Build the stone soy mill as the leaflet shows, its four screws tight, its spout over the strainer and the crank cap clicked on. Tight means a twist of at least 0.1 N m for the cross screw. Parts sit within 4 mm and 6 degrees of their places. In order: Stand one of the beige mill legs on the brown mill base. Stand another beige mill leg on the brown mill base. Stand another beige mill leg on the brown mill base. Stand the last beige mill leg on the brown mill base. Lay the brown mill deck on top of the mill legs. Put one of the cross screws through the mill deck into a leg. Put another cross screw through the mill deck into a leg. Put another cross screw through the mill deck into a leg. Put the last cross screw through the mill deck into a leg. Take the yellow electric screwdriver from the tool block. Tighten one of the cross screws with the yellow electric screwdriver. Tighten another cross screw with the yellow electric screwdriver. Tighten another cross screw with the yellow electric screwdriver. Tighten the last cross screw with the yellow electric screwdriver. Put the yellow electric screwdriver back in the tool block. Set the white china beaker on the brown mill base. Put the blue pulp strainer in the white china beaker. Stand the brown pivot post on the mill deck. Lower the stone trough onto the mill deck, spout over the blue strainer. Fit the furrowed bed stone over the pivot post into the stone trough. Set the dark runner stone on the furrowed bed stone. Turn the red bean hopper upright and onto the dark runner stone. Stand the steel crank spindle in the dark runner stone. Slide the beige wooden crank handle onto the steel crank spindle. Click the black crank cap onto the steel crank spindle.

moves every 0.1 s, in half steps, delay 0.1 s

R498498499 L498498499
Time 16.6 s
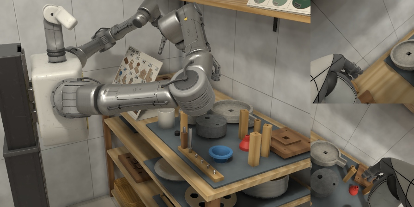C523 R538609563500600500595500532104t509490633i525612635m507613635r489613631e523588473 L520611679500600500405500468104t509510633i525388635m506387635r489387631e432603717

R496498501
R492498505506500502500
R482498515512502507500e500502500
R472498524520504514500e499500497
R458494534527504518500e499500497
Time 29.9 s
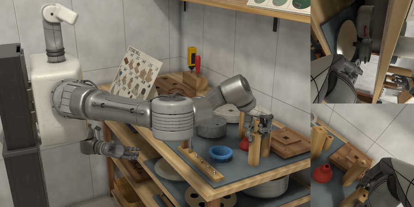C523 R586654532500600500591500541024t515530634i525570636m507570636r489544570e509596450 L463697601546450426416448484104t509510633i525388635m506387635r489387631e334686619

R497494501t502521494r500500497
R493474501498498499500t502521494i499488497m499489496r500500497
R486450502498496499500t502521494r500500497
R472428503500490500500t502521494r500500497
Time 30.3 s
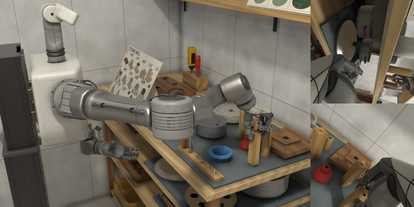C523 R585650532500600500591500542023t515530634i526569636m507569635r489544566e508594450 L463697601546450426416448484104t509510633i525388635m506387635r489387631e334686619

R458418501499482502500t502521494i498489496r500501497
R445414501499476502500t502521494m500490496r500501497
R437414502500474500500t502521493r500501497
R433416503500474500500t502522494
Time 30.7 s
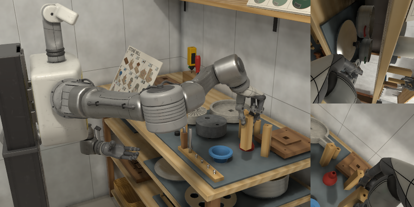C523 R576635532500600500584500554023t515530634i526569635m507569635r489545563e504588447 L463697601546450426416448484104t509510633i525388635m506387635r489387631e334686619

R433418503501474503500t502522494r500501498
R437424502501478503500t502521494
R445430501499482502500t502522493r500501499
R457444503499488502500t502522493
